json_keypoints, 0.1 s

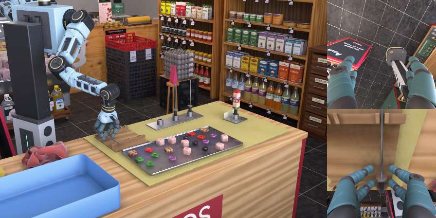R -121 -514 39, 8 22 -97, -93 36 1, 30, tips 19 -23 131, 19 23 131, -19 23 131, -19 -23 131. L 418 341 383, 0 0 -100, 0 -100 0, 112, tips 19 66 131, 19 -66 131, -19 -66 131, -19 66 131. Base. Camera -1354 -1589 751, 80 49 -34, 53 -85 0
{"right": {"points": [-129.9, -540.9, 155.5, -97.5, -523.3, 38.6, -144.2, -505.5, 39.0], "thumb": [18.6, -23.3, 131.0], "index": [18.6, 22.9, 131.0], "middle": [-18.6, 22.8, 131.3], "ring": [-18.6, -23.1, 131.0]}, "left": {"points": [418.5, 341.4, 502.7, 418.3, 275.4, 382.7, 418.3, 407.1, 382.6], "thumb": [18.6, 66.1, 131.0], "index": [18.6, -66.1, 131.0], "middle": [-18.6, -66.1, 131.0], "ring": [-18.6, 66.1, 131.0]}, "base": [0.0, 0.0, 0.000]}

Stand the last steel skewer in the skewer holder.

{"right": {"points": [-129.6, -540.3, 150.6, -97.5, -523.2, 33.6, -143.8, -505.4, 34.0], "index": [18.6, 23.0, 131.0], "middle": [-18.6, 22.4, 131.0], "ring": [-18.6, -22.9, 130.8]}, "left": {"points": [418.4, 341.6, 502.6, 418.2, 275.6, 382.6, 418.3, 407.3, 382.5]}}
